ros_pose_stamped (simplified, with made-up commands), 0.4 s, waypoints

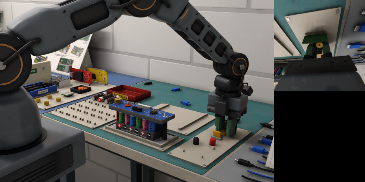R 564 -274 824, -1 1 -100, -3 -100 0, 20. Base. Camera -319 -603 1213, 78 56 -29, 58 -81 -1
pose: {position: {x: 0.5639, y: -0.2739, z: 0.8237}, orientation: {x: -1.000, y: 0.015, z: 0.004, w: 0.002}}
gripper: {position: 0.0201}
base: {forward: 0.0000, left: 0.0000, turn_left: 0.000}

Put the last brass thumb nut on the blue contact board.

pose: {position: {x: 0.5548, y: -0.2617, z: 0.8790}, orientation: {x: -0.993, y: -0.121, z: 0.003, w: 0.002}}
gripper: {position: 0.0002}
base: {forward: 0.0001, left: 0.0000, turn_left: 0.000}
